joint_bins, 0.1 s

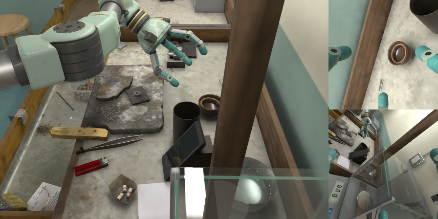R joints 62 49 -29 114 -83 63 -144, 483 -109 1139, 25 96 -14, 94 -20 29, 142, tips 0 -82 147, 71 41 147, -71 41 147. L joints 91 22 96 68 92 129 87, 589 587 926, 77 -29 -57, -57 -71 -41, 104, tips 0 61 147, 52 -30 147, -52 -30 147. Torso joints 258. Camera 539 -103 1370, -1 75 -66, 100 2 0

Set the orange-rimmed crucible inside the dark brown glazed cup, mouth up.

128 128 128 128 128 128 128 255 128 128 128 128 128 128 128 128 128 128 128 128 128 127 128 127 187 128 128 128 128 128 128 128 128 128 128
